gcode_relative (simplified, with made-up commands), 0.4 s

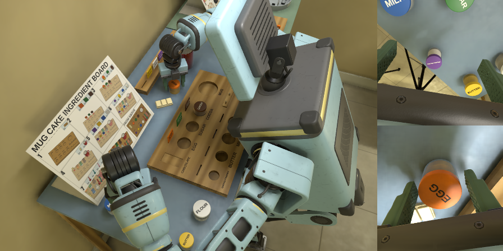R 528 -134 34, 0 0 -100, -79 -61 0, 64. L 409 406 143, 0 0 -100, -82 -57 0, 110. Base. Camera 143 640 941, 22 -54 -81, -93 -37 -1

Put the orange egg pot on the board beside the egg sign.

T1 G91 G1 X-0.2 Y0.0 Z-0.8 A0.0 B0.0 C0.0 S38.6
